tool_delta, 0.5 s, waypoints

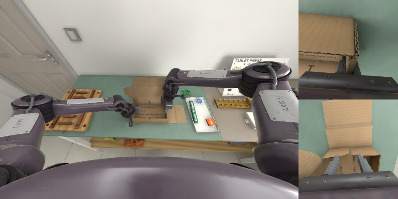R 118 614 370, -1 100 2, -1 2 -100, 51. L -118 666 381, 1 86 52, -100 0 1, 11. Base. Head 0 54. Camera 694, 0 81 58, 100 0 0

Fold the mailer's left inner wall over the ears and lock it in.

R503502515498500500503 L507505514500500500505 B500500501 E503500
